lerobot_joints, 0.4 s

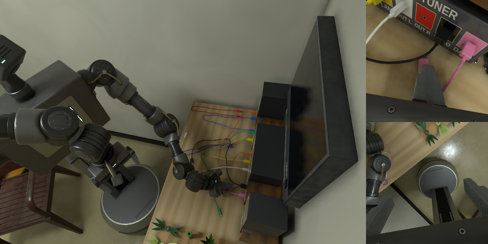R joints 147 -12 -131 96 -28 50 -155, 455 40 468, 0 0 -100, 1 -100 0, 110. L joints 34 17 -54 60 37 -68 -122, 668 357 33, 52 56 -65, 74 -68 0, 0. Torso joints 855. Base. Camera 835 32 1084, -47 37 -80, 74 66 -13
{"right_j1.pos": 146.6, "right_j2.pos": -11.8, "right_j3.pos": -131.0, "right_j4.pos": 95.7, "right_j5.pos": -28.2, "right_j6.pos": 49.8, "right_j7.pos": -154.9, "right_grip.pos": 100, "left_j1.pos": 34.1, "left_j2.pos": 17.3, "left_j3.pos": -54.0, "left_j4.pos": 60.4, "left_j5.pos": 36.9, "left_j6.pos": -68.0, "left_j7.pos": -122.3, "left_grip.pos": 0, "t1.pos": 855.5, "forward.pos": 0.0, "left.pos": 0.0, "turn_left.pos": 0.0}

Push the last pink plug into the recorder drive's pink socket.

{"right_j1.pos": 146.5, "right_j2.pos": -11.9, "right_j3.pos": -131.0, "right_j4.pos": 95.6, "right_j5.pos": -28.2, "right_j6.pos": 49.8, "right_j7.pos": -155.0, "right_grip.pos": 100, "left_j1.pos": 33.8, "left_j2.pos": 17.3, "left_j3.pos": -53.0, "left_j4.pos": 59.4, "left_j5.pos": 35.7, "left_j6.pos": -66.5, "left_j7.pos": -121.8, "left_grip.pos": 0, "t1.pos": 855.5, "forward.pos": 0.2, "left.pos": 0.0, "turn_left.pos": 0.0}
